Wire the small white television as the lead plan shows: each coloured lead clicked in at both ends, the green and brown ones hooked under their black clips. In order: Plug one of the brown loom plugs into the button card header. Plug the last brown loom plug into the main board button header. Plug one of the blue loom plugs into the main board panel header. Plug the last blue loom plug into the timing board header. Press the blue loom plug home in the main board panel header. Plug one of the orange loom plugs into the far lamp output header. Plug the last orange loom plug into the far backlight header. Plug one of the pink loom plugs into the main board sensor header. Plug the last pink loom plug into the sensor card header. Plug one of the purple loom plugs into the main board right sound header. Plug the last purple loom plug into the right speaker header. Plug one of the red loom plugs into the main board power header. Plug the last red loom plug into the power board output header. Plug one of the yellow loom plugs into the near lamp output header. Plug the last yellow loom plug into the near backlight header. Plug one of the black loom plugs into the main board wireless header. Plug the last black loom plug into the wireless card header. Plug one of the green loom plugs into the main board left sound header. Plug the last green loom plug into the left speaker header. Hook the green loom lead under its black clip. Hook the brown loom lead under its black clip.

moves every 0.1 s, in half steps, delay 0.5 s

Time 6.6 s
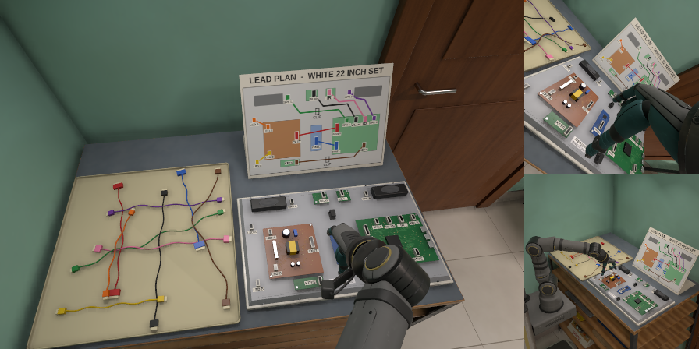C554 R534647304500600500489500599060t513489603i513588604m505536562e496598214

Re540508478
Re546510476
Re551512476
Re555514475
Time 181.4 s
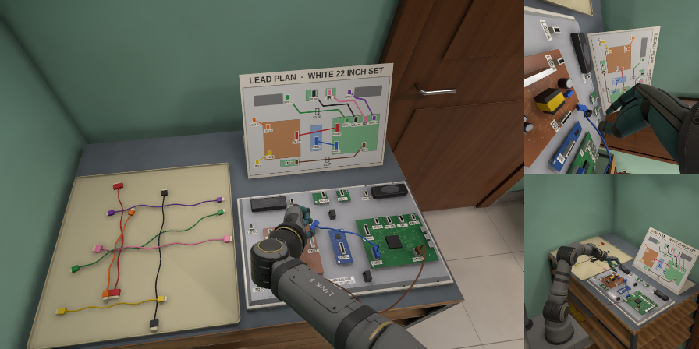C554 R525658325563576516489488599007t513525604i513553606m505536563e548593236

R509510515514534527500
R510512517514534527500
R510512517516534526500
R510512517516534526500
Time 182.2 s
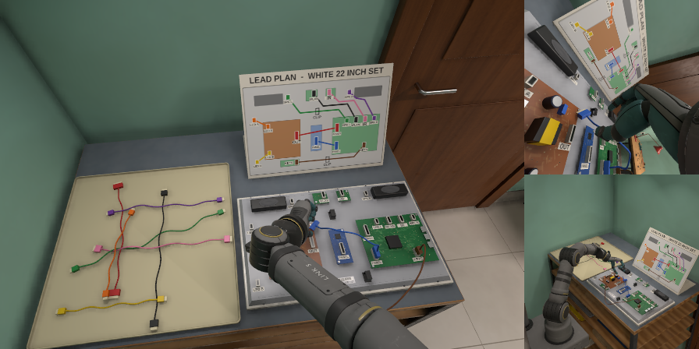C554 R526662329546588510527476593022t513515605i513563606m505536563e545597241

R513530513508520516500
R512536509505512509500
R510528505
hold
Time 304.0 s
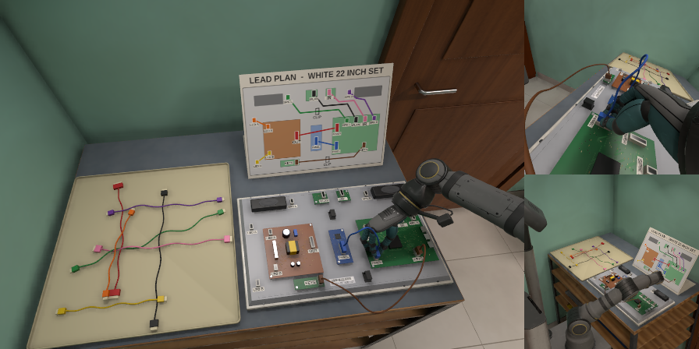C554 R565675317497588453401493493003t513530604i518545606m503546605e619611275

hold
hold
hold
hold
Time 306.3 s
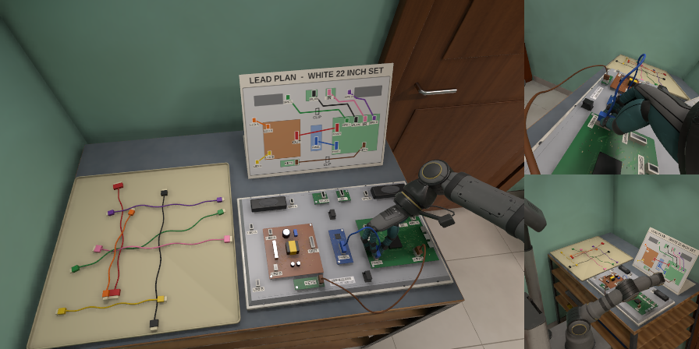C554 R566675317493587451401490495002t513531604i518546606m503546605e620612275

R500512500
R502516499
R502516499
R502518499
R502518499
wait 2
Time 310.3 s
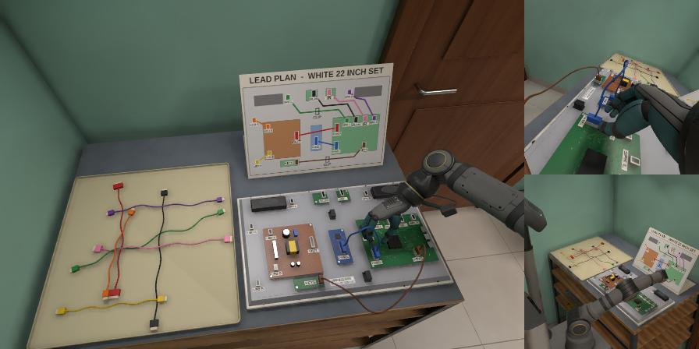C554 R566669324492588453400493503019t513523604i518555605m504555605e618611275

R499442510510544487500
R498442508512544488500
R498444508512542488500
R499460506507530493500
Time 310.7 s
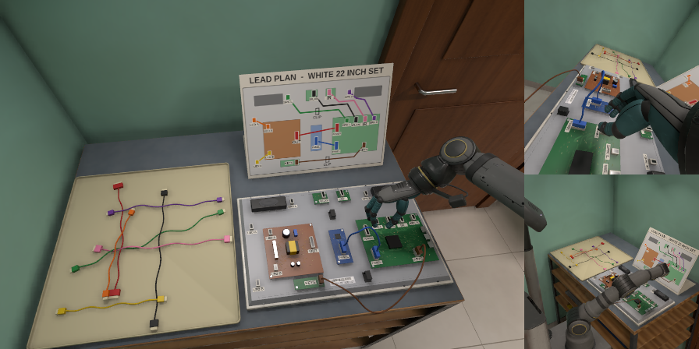C554 R567660328488591460403498523019t513523604i518555605m504555605e619604270

R499478503504516495500
R501494502
hold
hold
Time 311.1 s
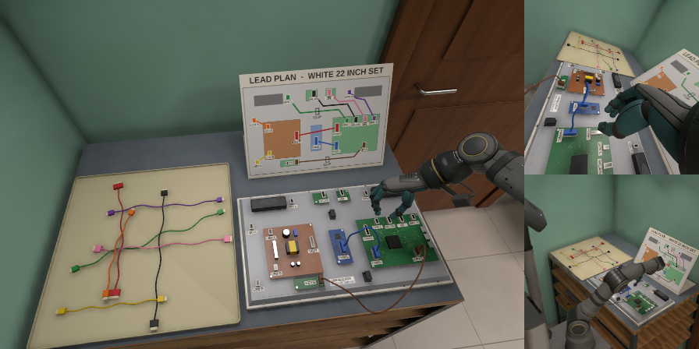C554 R567651330487594469412503547019t513523604i518555605m504555605e617594260

hold
hold
hold
hold
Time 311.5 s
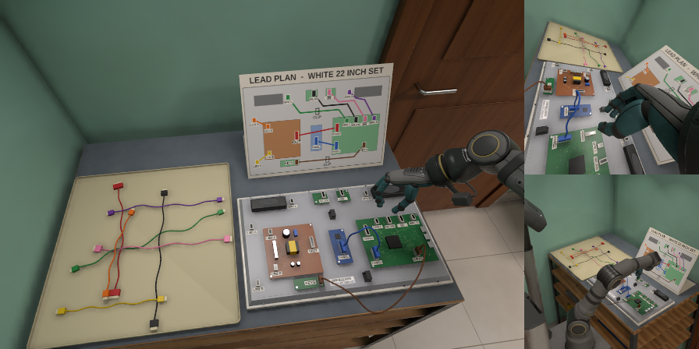C554 R567646331486595474419504558019t513523604i518555605m504555605e614590255

R500468500
R500436500
R500408500
R502400499
R502400499
R500406500
R501432502
hold
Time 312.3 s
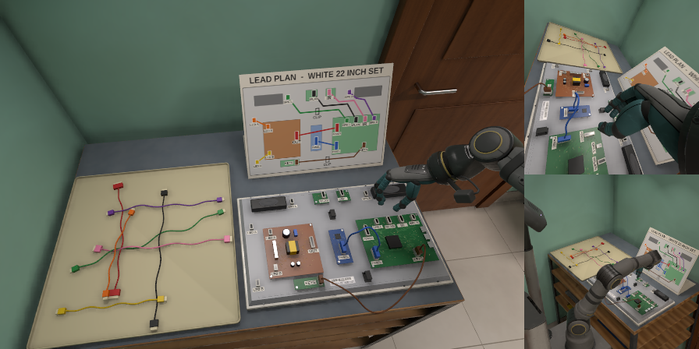C554 R567643331486595474419504558019t513523604i518555605m504555605e614589255

hold
hold
hold
hold
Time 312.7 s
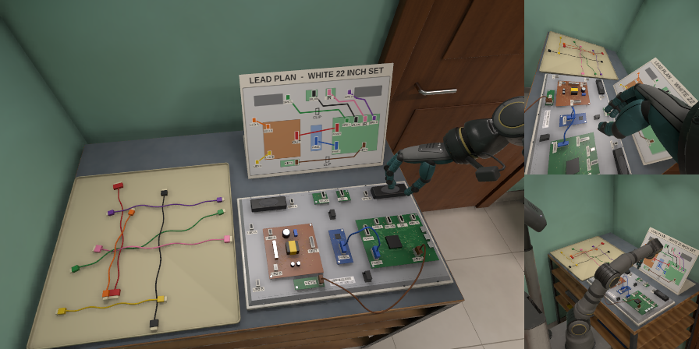C554 R567626331486596474419504558019t513523604i518555605m504555605e612589254

B500504500
B500511500
B500520500
B500529500
B500537500
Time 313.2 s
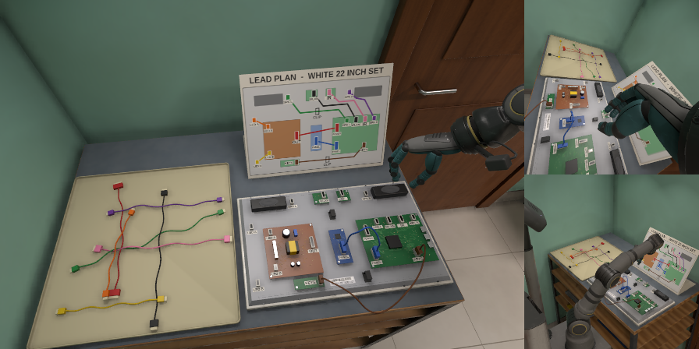C554 R567622331486596474419504558019t513523604i518555605m504555605e612589255

B500544500
B500551500
B500557500
B500562500
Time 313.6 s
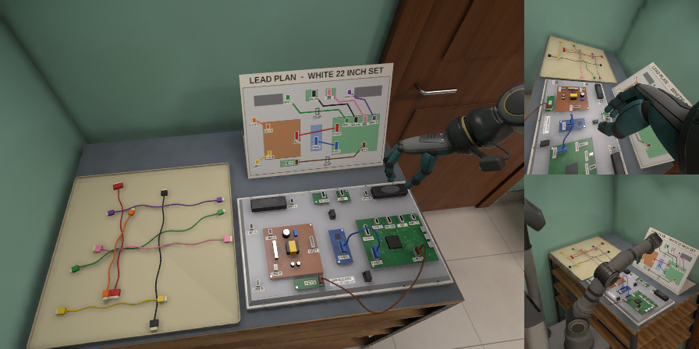C554 R561622330486595474419504558019t513523604i518555605m504555605e604589254

B500566500
B500570500
B500573500
B500575500
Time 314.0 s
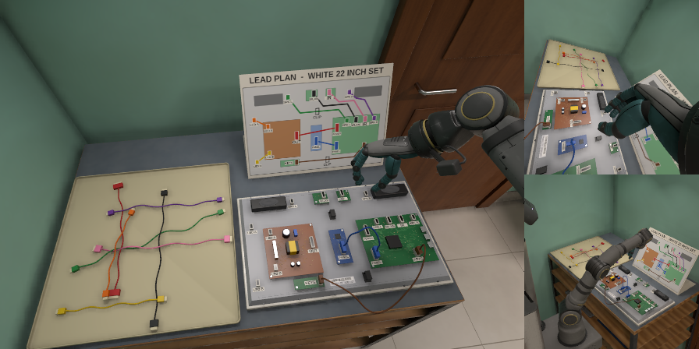C554 R542622328486595474419504558019t513523604i518555605m504555605e584589252

B500575500
B500574500
B500572500
B500570500
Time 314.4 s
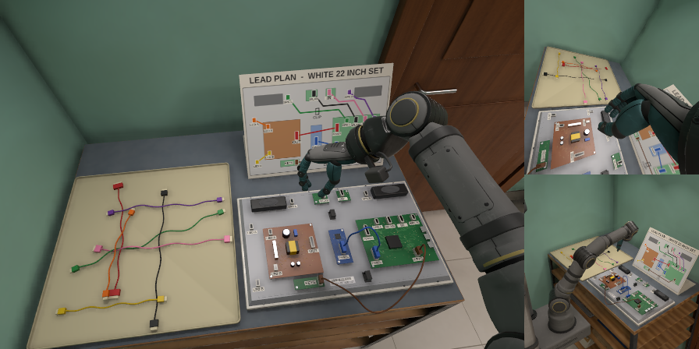C554 R518622326486595474419504558019t513523604i518555605m504555605e563589250

B500567500
B500562500
B500556500
B500550500
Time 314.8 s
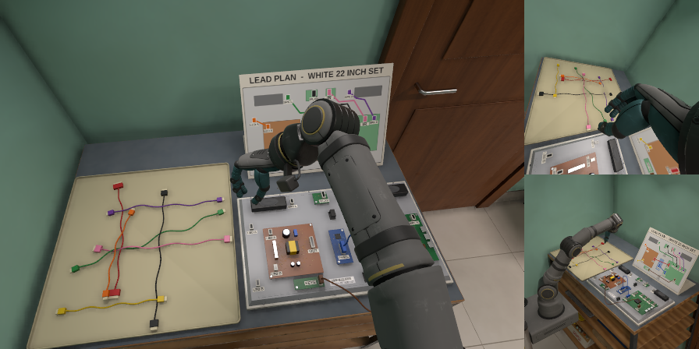C554 R484622322486596474419504558019t513523604i518555605m504555605e525589245

B500544500
B500537500
B500528500
B500519500
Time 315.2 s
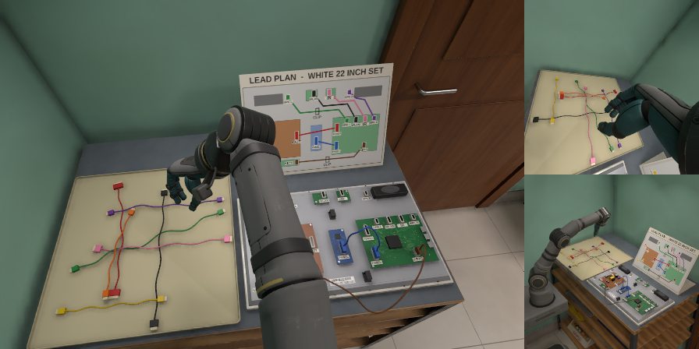C554 R456622319487596474419504558019t513523604i518555605m504555605e499589242

B500511500
hold
hold
hold
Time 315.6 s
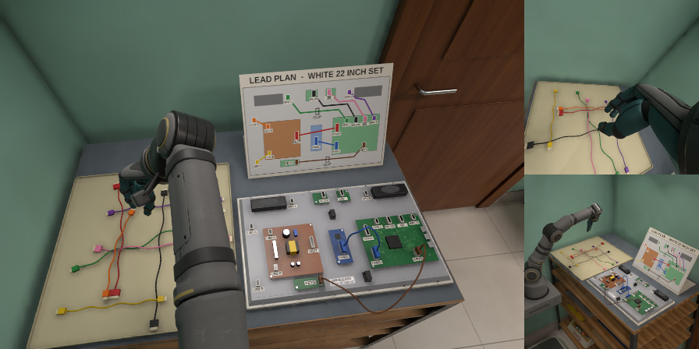C554 R441622317487596474419504558019t513523604i518555605m504555605e486589241

R500502500
R500514500e500514500
R501532502e500532500
R503552501e500546500
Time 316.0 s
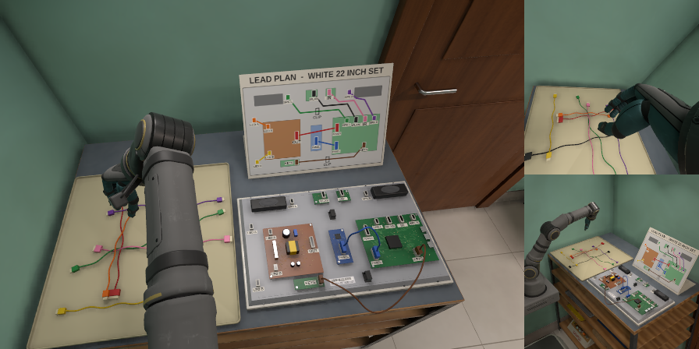C554 R435622316486596474419504558019t513523604i518555605m504555605e481589240

R501562502e502552499
R500560500e501552497
R500556500e502552499
R502552499e500552500
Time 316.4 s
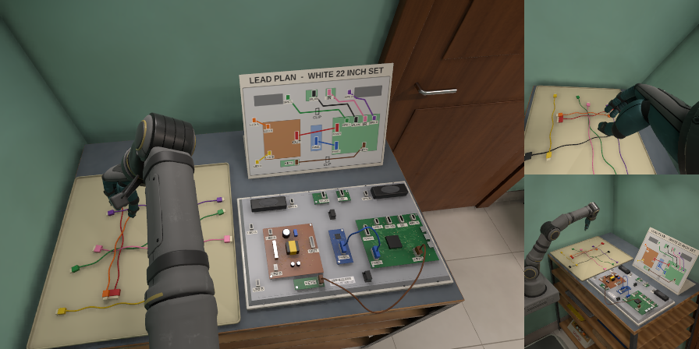C554 R436622316486595474419504558019t513523604i518555605m504555605e481589240

R503550501e500554500
R503540501e498556501
R500524500e498540501
R500510500
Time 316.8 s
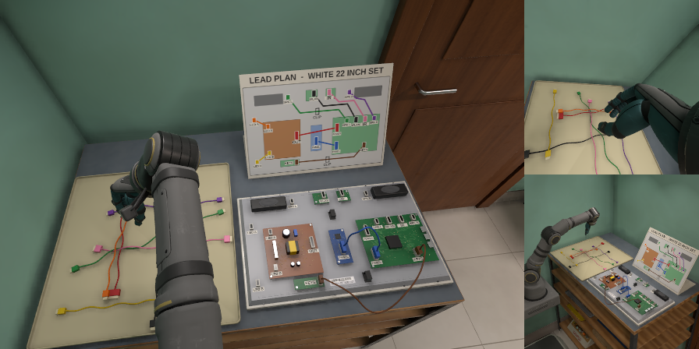C554 R436632317486595474419504558019t513523604i518555605m504555605e481597240

hold
hold
hold
hold
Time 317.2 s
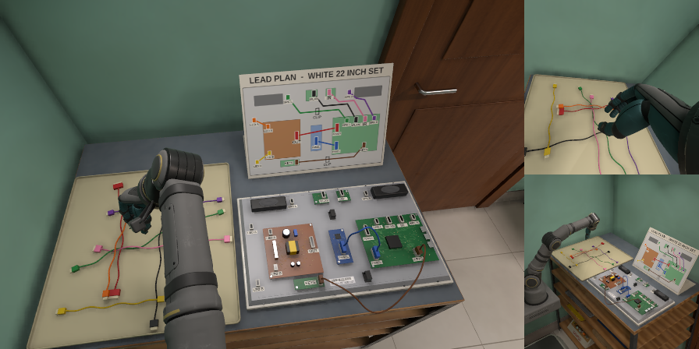C554 R436640316486595474419504558019t513523604i518555605m504555605e481606240

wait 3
R500500500
hold
hold
Rt500499500i500502500m500499500
Rt500492502i499510502m500493495
Rt500480502i498522502m501482480
Rt500471500i496527500m501482465
Rt500474497i496524496m501490469
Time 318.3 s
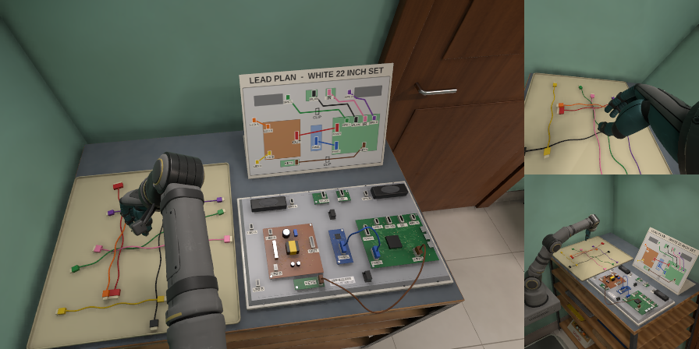C554 R436641316486595474419504558019t513523604i518555605m504555605e481609240

Rm501499479
Rt500492498m501500490
Rm500500494
Rm500500497
hold
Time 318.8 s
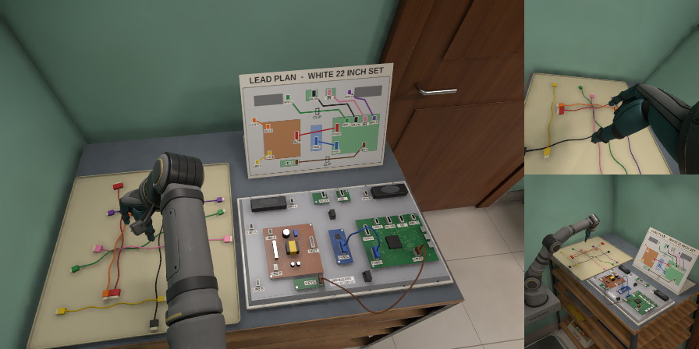C554 R436641316486595474419504558044t512501606i515579607m505536578e481609240

hold
R488512512513494494500t500505501i499488502
R475526525527490490500t500511501i499482502
R464538534537486487500t500514501i500483501
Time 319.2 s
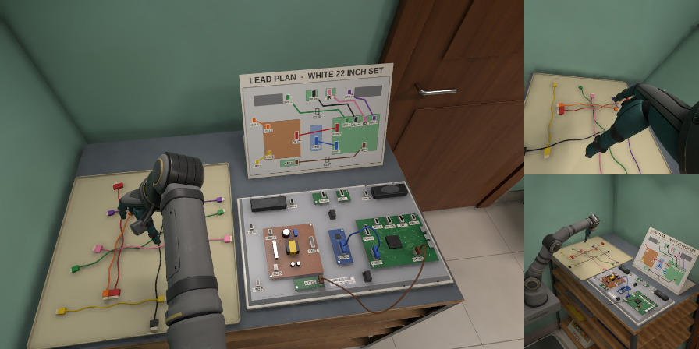C554 R436641316486595474419504558060t512490603i513589603m505537563e481609240

R463542535541486487500t500513500i500488500
R464542536541484487500t500512500i500488500
R464542536543484485500t500513500i500488500
R464542536542484484500t500512500i500489500
R463544535543486485500t500510500i500495500
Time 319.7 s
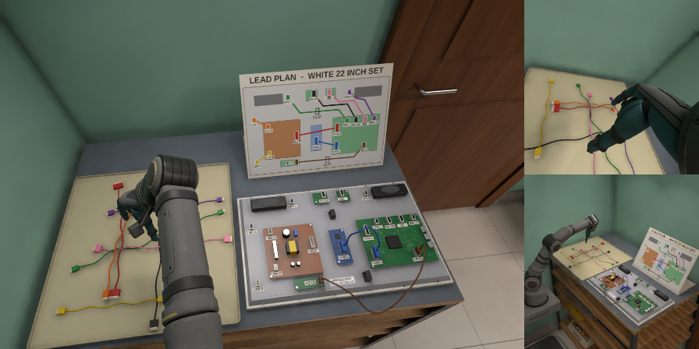C554 R433644319490598481417502555047t513497604i512576605m505537562e480609240

R464544536541486487500t500505500i500499500
R462546537541484487500i501494499m500500499
R461548540543484485500i500498500m500499500
R460552541543484485500t500501500i500499500m500499500
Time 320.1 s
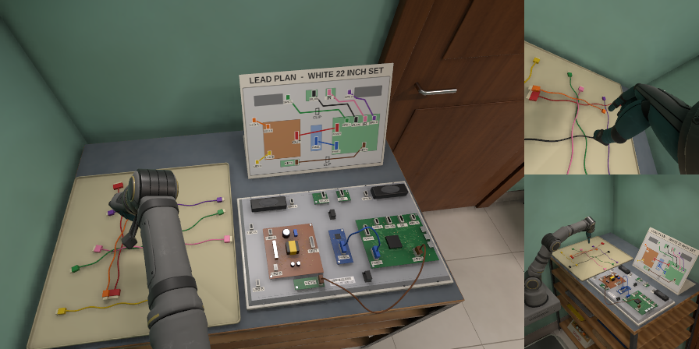C554 R427652327501600507412497547022t513514605i513560605m505537562e478608240

R458552542543484485500t500506499i500497499m500500499
R457554545541484487500t500503500i500501500m500501500
R456556546541484487500t500503500i500498500
R457556545540486485500t500500501i500502501m500500501
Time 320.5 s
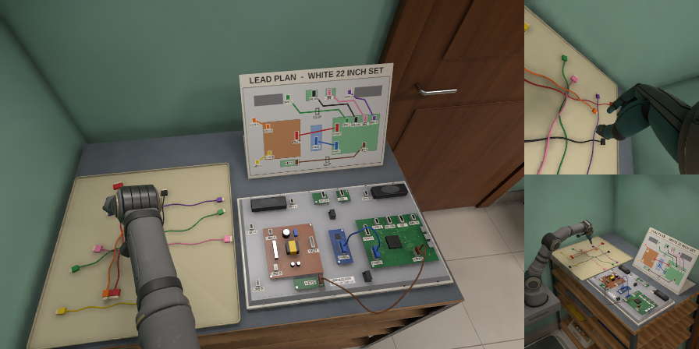C554 R421660334507595530407495538014t513519605i513555605m505537562e476609242

R461556543540486485500
R465556538538486486500
R475556527527490490500
R484554517
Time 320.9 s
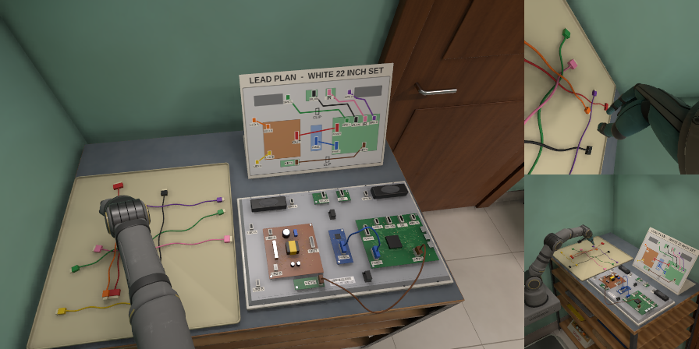C554 R415667341511586550404496529011t513522604i513555605m505537562e474611245

R494536509
R499520503503500501500
hold
hold
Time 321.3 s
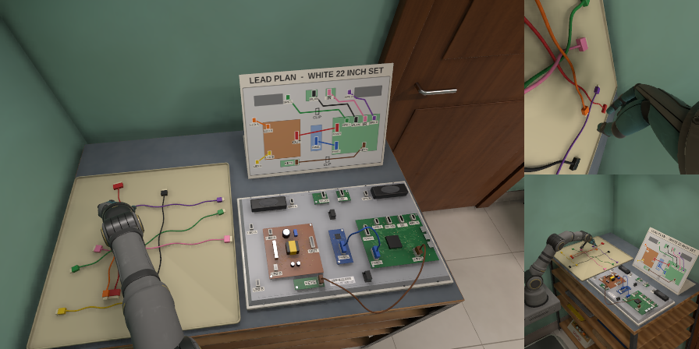C554 R408677349513571569402499520012t513522605i513556606m505536562e468617251

hold
hold
hold
hold
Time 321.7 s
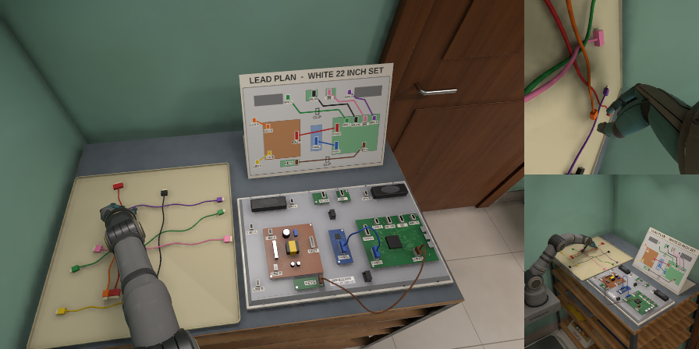C554 R407682350513569571402499519012t513522605i513556606m505536562e466618253

R499510498500502500500
R497520495503504501500
R497522495
R498518497503504501500
R502514499
R502512499
hold
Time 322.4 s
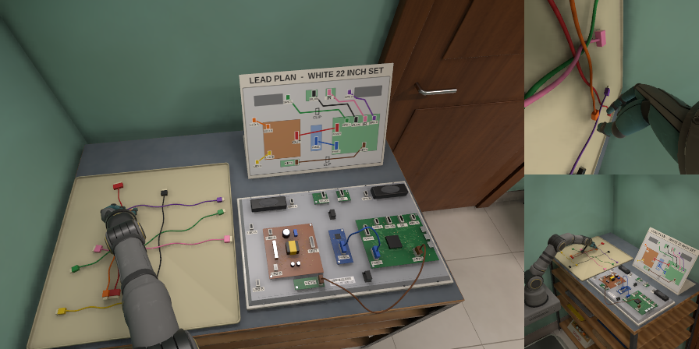C554 R407683350513569571402499520012t513522605i513556606m505536562e466618253

hold
hold
hold
Rt500508499i500494500
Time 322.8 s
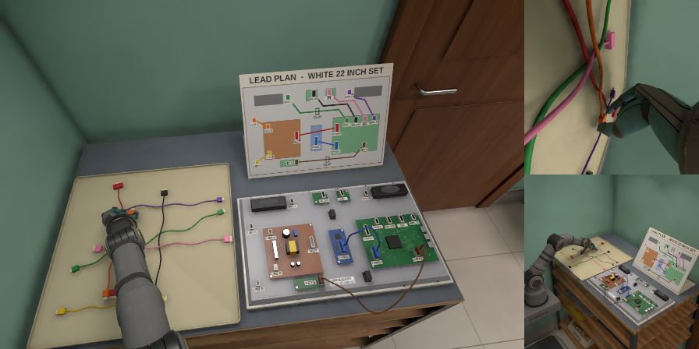C554 R406686349515568572402498522012t513522605i513556606m505536562e463619252

hold
Ri500494500
Rt500505500i500494500
Rt500502499i500496498
Rt501506498i502492497m500500498
Rt501511496i502489495m500500497
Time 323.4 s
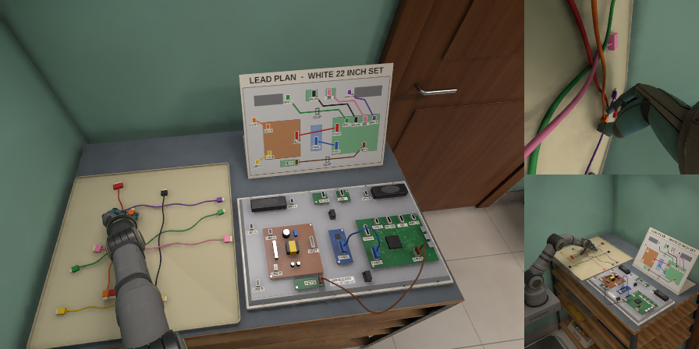C554 R406687349515568572402498522007t513525605i513554606m505536562e463619252

hold
Ri501490497m500500497
Rm500500497
hold
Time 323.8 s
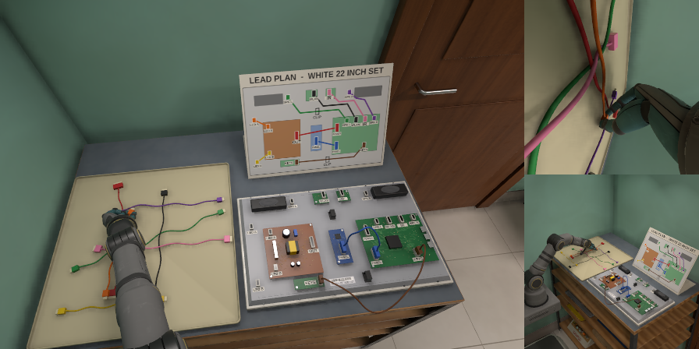C554 R406687349515568572402498522003t513528605i513550606m505536562e463619252

Rm500500497
hold
hold
R503490501m500500498
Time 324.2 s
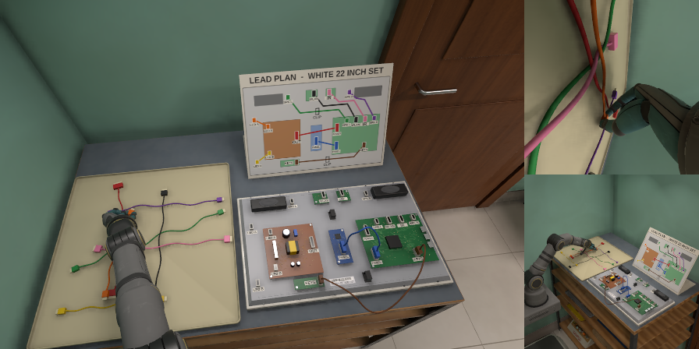C554 R406687349515568572402498522002t513529604i513549605m505537559e463619252

R503480501
R501464502
R500456500m500501498
R500464500
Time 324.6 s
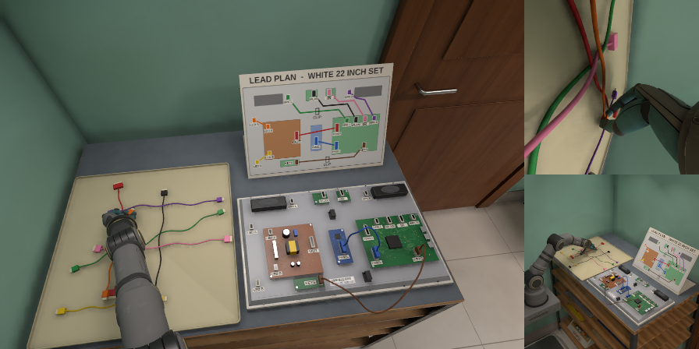C554 R406687349515568572402498522002t513529604i513549605m505537556e463619252

hold
hold
hold
hold
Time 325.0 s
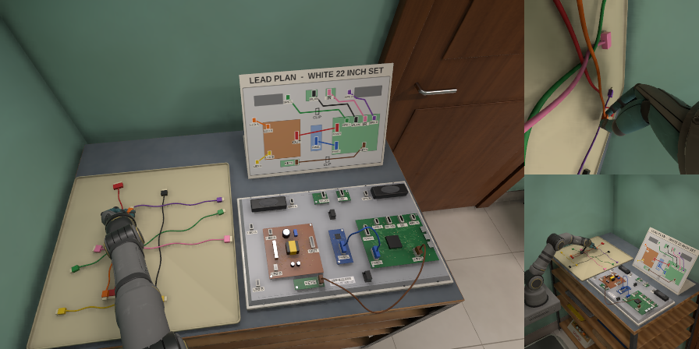C554 R407683349515568572402498522002t513529604i513549605m505537554e464617251

hold
hold
hold
R503492498498502501500t502512496i502488496
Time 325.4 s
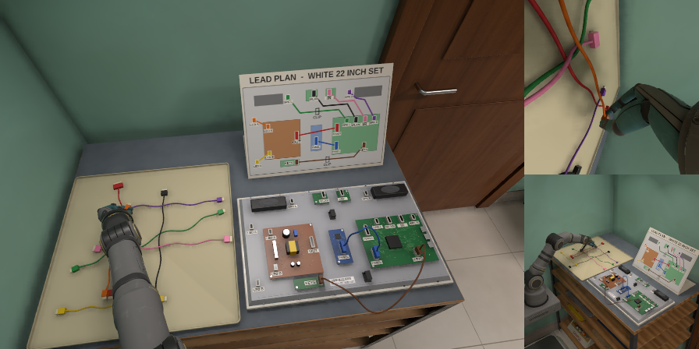C554 R406680349515568572402498522002t513529604i513549605m505538553e464617250

R507486496497506502500t502513496
R511476491496510505500
R513468487494514506500
R516460481494518509500
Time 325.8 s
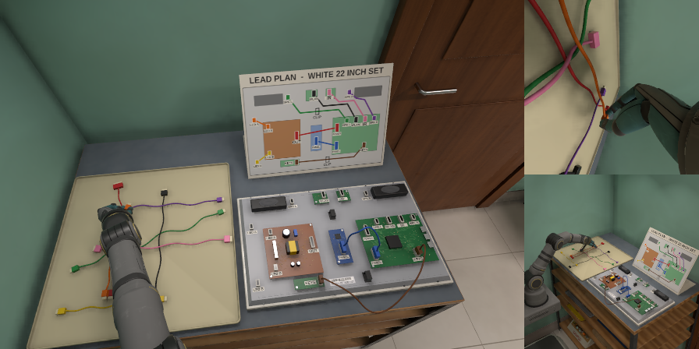C554 R406680349515568572402498522002t513529604i513549605m505538553e464617250

R519452477490522511500
R522446470488526512500
R526438465487532513500
R529432456486536516500
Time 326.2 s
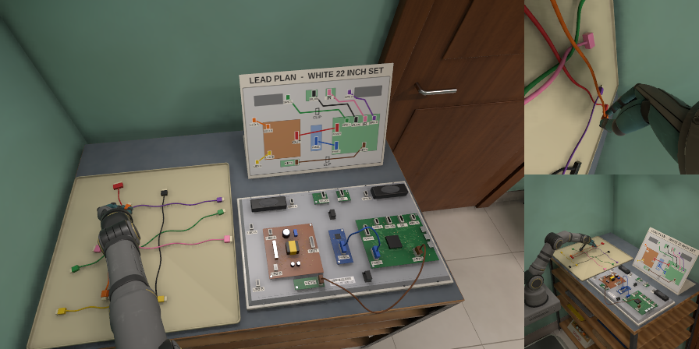C554 R408677348517570570404497526002t513529604i513549606m505538553e463615248

R532428450484540517500
R534428444484542519500
R533430440483542518500
R530434435483542518500
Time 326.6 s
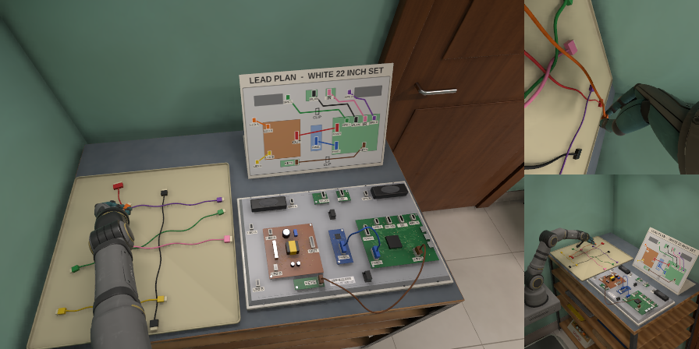C554 R410670344520574564407493537002t513529604i513550606m505538553e462611242

R530440430483542518500
R530444430483542518500
R534446432483542518500
R538450439484542517500
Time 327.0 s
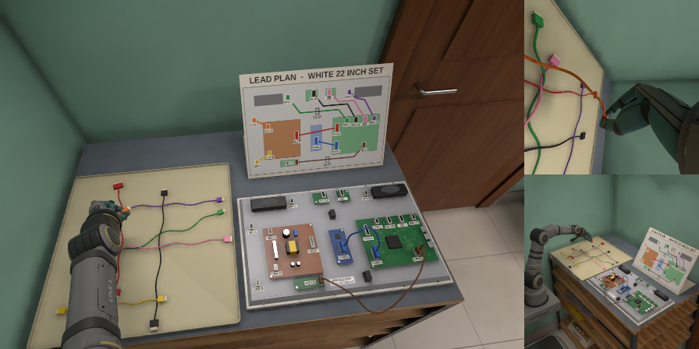C554 R416658334526582551421488560002t513529604i513550606m505538553e459604227

R542452446483540515500
R550458455485536514500
R557460467487532513500
R569466479488530512500
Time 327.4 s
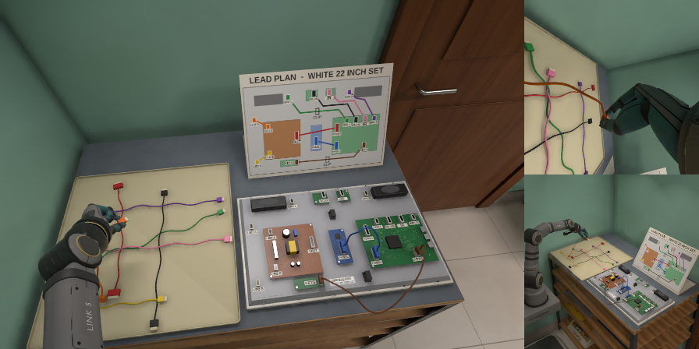C554 R421648322527589536439487578002t513529604i513550606m505538553e464600218

R576470491488528512500
R586474503489524509500
R594478512491522508500
R601484523491518508500
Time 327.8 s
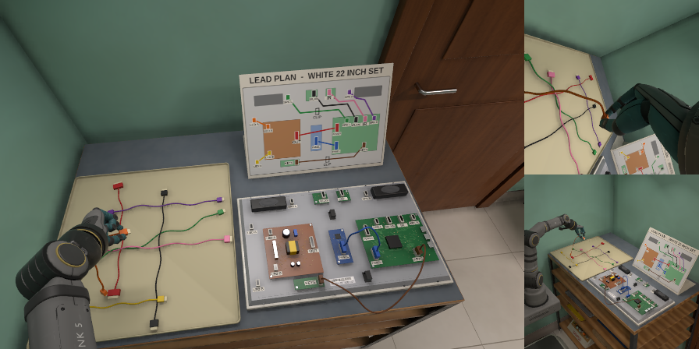C554 R427642314525594525456489589002t513529604i513550606m505538553e469599213

R608488530493516507500
R611494535494514506500
R613498534494514506500
R607502533496514505500
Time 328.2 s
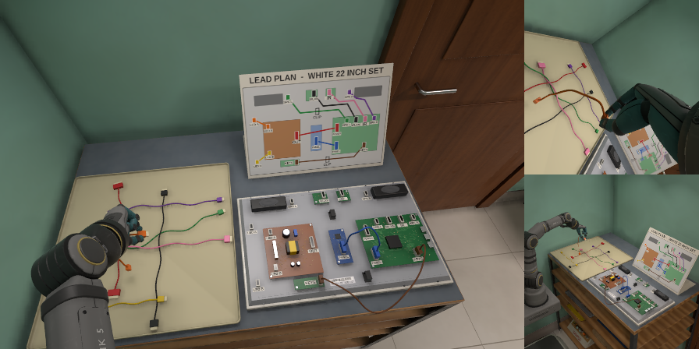C554 R441637312522597514472492596002t513529604i513550606m505538553e474599210

R598506529496512505500
R587512527498510504500
R575518522498510504500
R561520519498508504500
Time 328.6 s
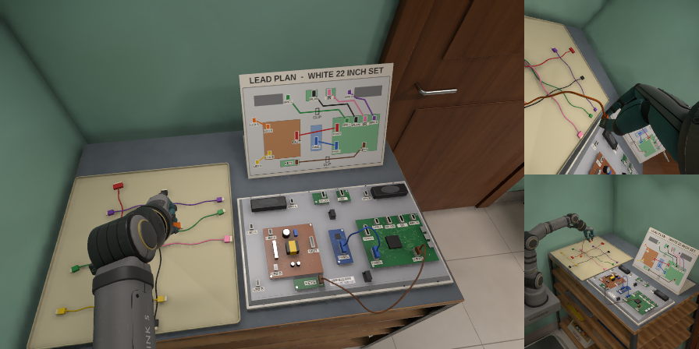C554 R457636316519598509480495598002t513529604i513550606m505538553e474599210

R550522516497506502500t500512496i502487495
R538522512498504501500
R527522509498504501500
R515522505
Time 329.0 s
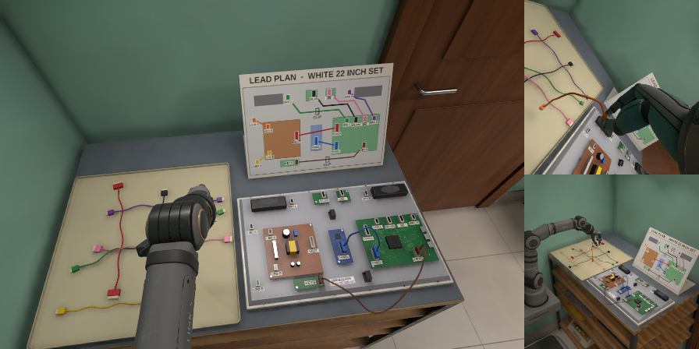C554 R473637320516598506486496599002t513529604i513550606m505538553e474599214

R507522503
R500518500
R498514501
hold
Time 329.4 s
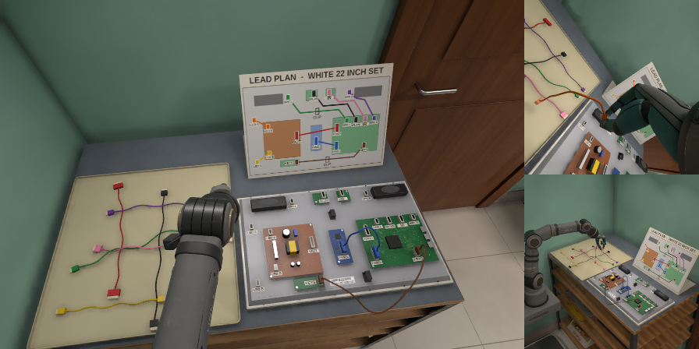C554 R481640322515599504490498599002t512529604i513549606m505538553e472600217

hold
hold
R500500500
hold
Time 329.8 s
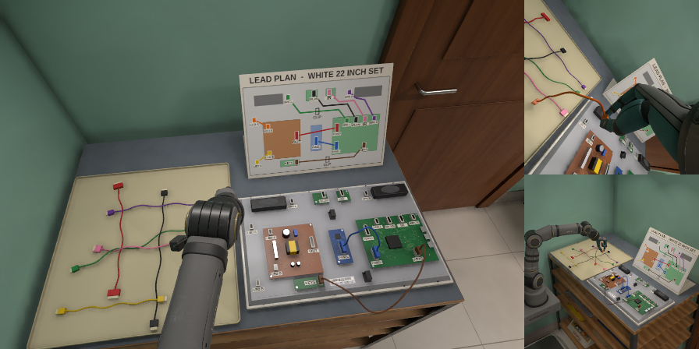C554 R482644323515599503491498600002t512529604i513549605m505538553e472600217

hold
hold
R525522510499500510500
R548544520497500518500
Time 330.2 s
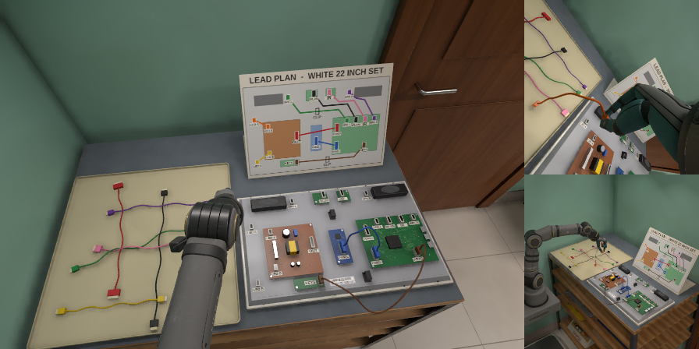C554 R481645323515599503491498600002t512529604i513549605m505538553e472600217

R561554526496500531500
R557548524495500541500
R550540521496500547500
R548538520495500550500
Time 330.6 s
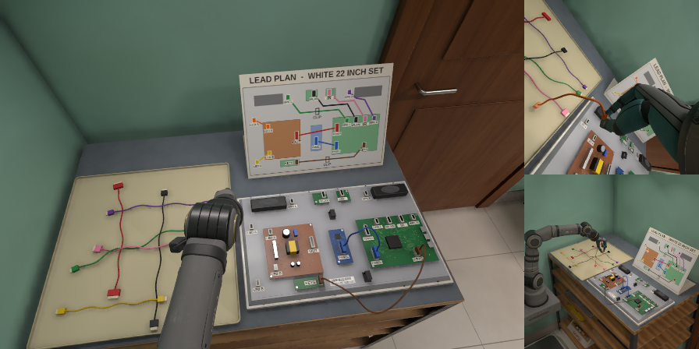C554 R482645323514599503491498600002t512529604i513549605m505538553e472600218

R545536519495500550500t502512496
R545536519494500551500
R544538518494500551500
R544538518494500551500
